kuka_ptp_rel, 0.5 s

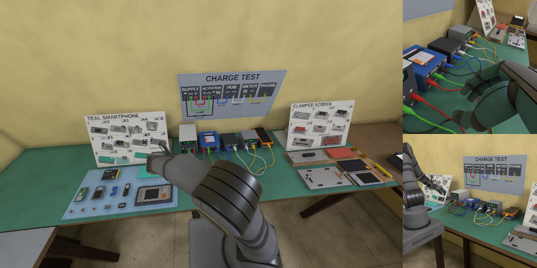R joints -75 18 -29 115 -44 67 172, 413 173 151, 56 1 -83, 2 -100 0, 23, tips 13 22 104, 20 57 105, 5 57 105. Torso joints 514. Base. Head -6 44. Camera 20 152 690, 72 -7 -69, -10 -99 0

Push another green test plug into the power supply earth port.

PTP_REL {A1 -1.98, A2 0.35, A3 -2.19, A4 0.01, A5 0.69, A6 -0.39, A7 -0.46}
GRIP(23.1)
